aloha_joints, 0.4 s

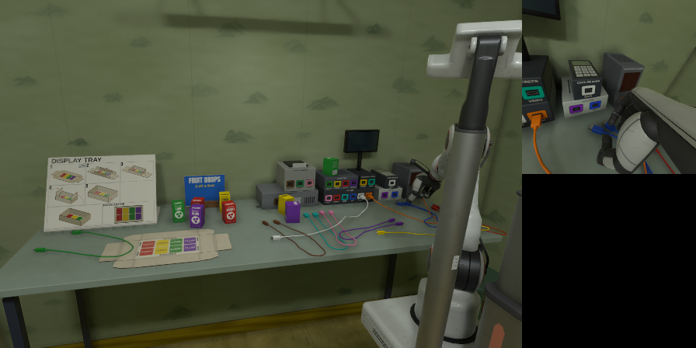R joints 37 24 94 37 29 -31, 698 -333 858, 30 29 -91, 76 -65 4, 12, tips 24 43 155, 25 90 157, 9 62 105, -14 57 94, -31 55 85. Torso joints 344. Base. Camera -563 670 1391, 94 -21 -27, -21 -98 1
[0.646, 0.418, 1.647, 0.638, 0.512, -0.534, 0.09, 0.024, 0.043, 0.155, 0.025, 0.090, 0.157, 0.009, 0.062, 0.105, -0.014, 0.057, 0.094, -0.031, 0.055, 0.085, 0.344, 0.000, 0.000, 0.000]

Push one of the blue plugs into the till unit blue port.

[0.666, 0.436, 1.638, 0.711, 0.532, -0.650, 0.09, 0.024, 0.042, 0.155, 0.025, 0.090, 0.157, 0.009, 0.062, 0.105, -0.014, 0.057, 0.094, -0.030, 0.056, 0.084, 0.344, 0.000, 0.000, 0.000]
